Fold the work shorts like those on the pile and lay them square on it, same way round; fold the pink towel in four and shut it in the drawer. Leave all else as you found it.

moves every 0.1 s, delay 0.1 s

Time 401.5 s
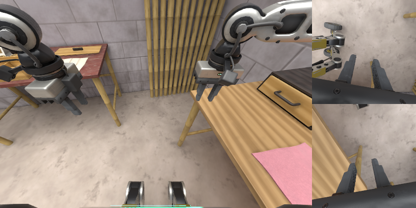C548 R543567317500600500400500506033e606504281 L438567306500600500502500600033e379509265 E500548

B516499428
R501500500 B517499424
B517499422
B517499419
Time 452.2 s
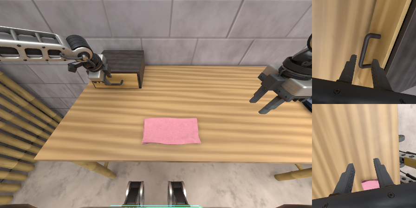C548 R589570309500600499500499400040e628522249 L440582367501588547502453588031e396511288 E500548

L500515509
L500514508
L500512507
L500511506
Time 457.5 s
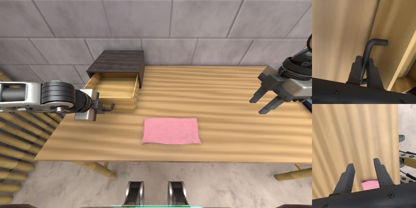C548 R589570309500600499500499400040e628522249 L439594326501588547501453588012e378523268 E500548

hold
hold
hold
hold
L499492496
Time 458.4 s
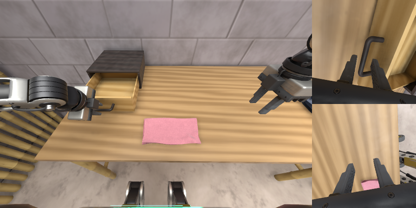C548 R589570309500600499500499400040e628522249 L439588322501588547502453588033e376522265 E500548

L510486488497487497505
L518486487496485497500
L525486486496485496505e519482528
L531487486496485496500
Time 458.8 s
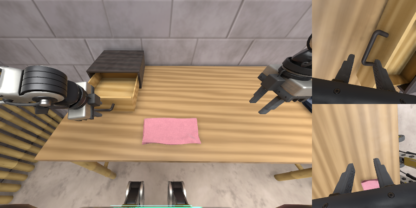C548 R589570309500600499500499400040e628522249 L445582317497590543484457589045e379519268 E500548

L534489486496484496505
L534493488496484496500
L532496491496484496503
L530498494496484496500
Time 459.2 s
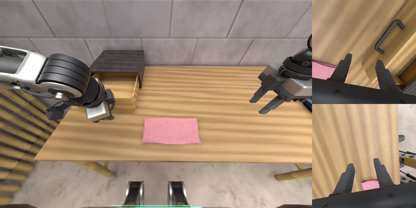C548 R589570309500600499500499400040e628522249 L458577311493593536462464585053e390511283 E500548

L529500496496484496504e530491524
L528502496496484496500
L529502496496484495503
L529503496496484495500
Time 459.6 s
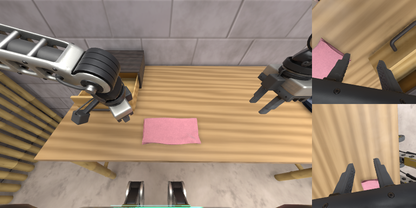C548 R589570309500600499500499400040e628522249 L471577309490595529440471575060e404508294 E500548

L528504497496485496504
L528505497496485496500
L529506497496484496503
L529507497496484495500
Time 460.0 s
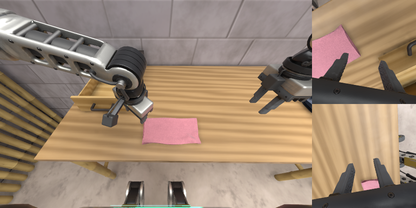C548 R589570309500600499500499400040e628522249 L483579308490597520423479560067e417509301 E500548

L529508498496484495503
L529510499496484496500
L529511499496484496504e526508508
L529513499496484496500e525507506
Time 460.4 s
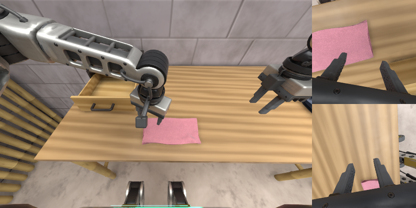C548 R589570309500600499500499400040e628522249 L495583307492599512410487541074e428513305 E500548

L529514500496484495503e523510505
L530516501496485495500e523514505
L530517502496485496504e522518505
R500500500 L529519503496484496500e522520504
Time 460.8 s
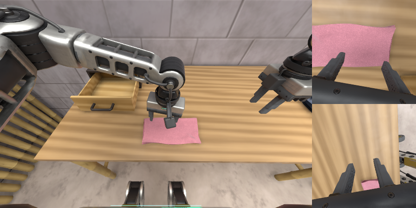C548 R589569309500600499500499400040e628522249 L508589307496600504402495519081e439517308 E500548

L528519503497485496500e521517502
L518513502498491497500
hold
hold
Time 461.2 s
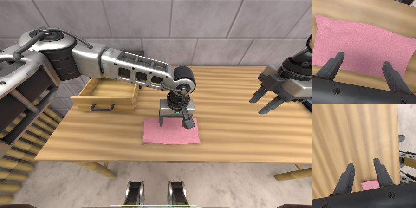C548 R589570309500600499500499400040e627522249 L517596308500600500400500502081e447524309 E500548

hold
L500511499500499500500
L499522497
L499523496500499500500
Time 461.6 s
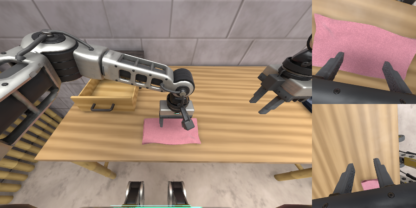C548 R589570309500600499500499400040e628522249 L517599307500600500400500501081e447525309 E500548

L499518498
L500513499
L500509500
L500505500
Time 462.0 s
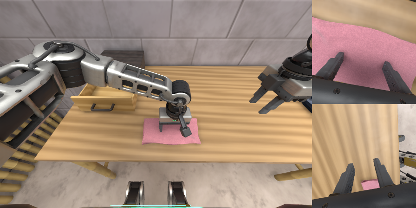C548 R589570309500600499500499400040e628522249 L517606306500600500400500501081e448530309 E500548

L500504500
hold
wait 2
L500502500500500500490
L500502500500500500490
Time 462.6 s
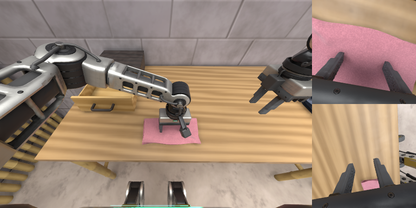C548 R589570309500600499500499400040e628522249 L517607307500600500400500501081e448531309 E500548

hold
hold
L500502499500500500492
hold
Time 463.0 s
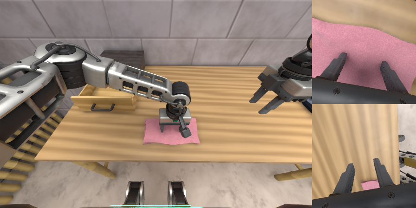C548 R589570309500600499500499400040e628522249 L517607307500600500400500501071e448530309 E500548

hold
hold
L499502500500500500490
L499502500500500500490
hold
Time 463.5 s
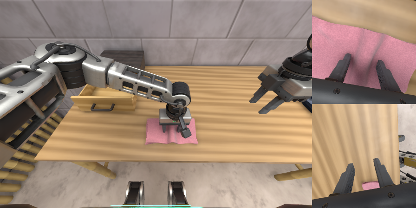C548 R589570309500600499500499400040e628522249 L517607307500600500400500500053e448530309 E500548

hold
L499502500499500500492
hold
hold
hold
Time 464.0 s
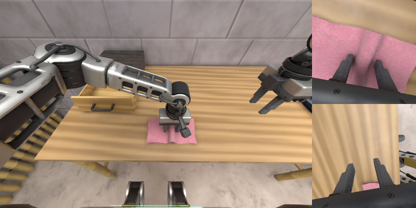C548 R589570309500600499500499400040e628522249 L517607307500600500400500500045e448531309 E500548

L500502500500500500490
L500502500500500500490
hold
hold
L500502500500500501492
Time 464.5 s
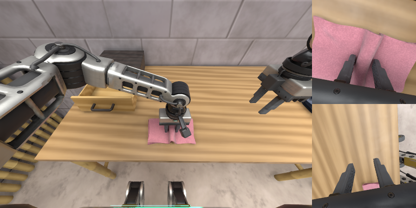C548 R589570309500600499500499400040e628522249 L517607307500600500400500500036e448531309 E500548

hold
L499502500500500500500
hold
L500502500500500500490
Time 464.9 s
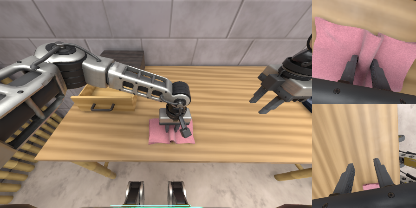C548 R589570309500600499500499400040e628522249 L517607307500600500400500500028e448530309 E500548

L500502500500500500490
L499502499500500500490
L499502499500500500490
L499502500500500500504
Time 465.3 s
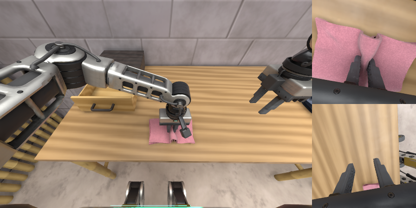C548 R589570309500600499500499400040e628522249 L517607306500600500400500500016e448530309 E500548

hold
hold
L500500500
hold
hold
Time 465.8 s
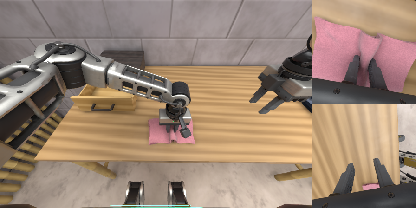C548 R589570309500600499500499400040e628522249 L517607306500600500400500500020e448530309 E500548

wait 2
L499502500500500500492
L499503500500500500490
L499503500500500500491
L499502500500500500492
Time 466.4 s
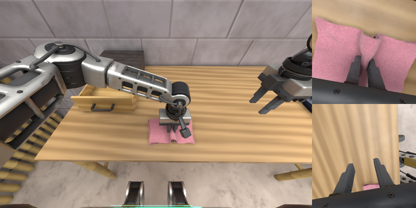C548 R589570309500600499500499400040e628522249 L517607306500600500400500500016e448530309 E500548

hold
hold
L500502500499500501493
L500502500499500501493
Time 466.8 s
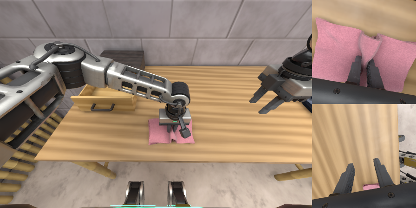C548 R589570309500600499500499400040e628522249 L517607306501600501400501500013e448530309 E500548

L500503500500500500495
L499503500500500500495
hold
hold
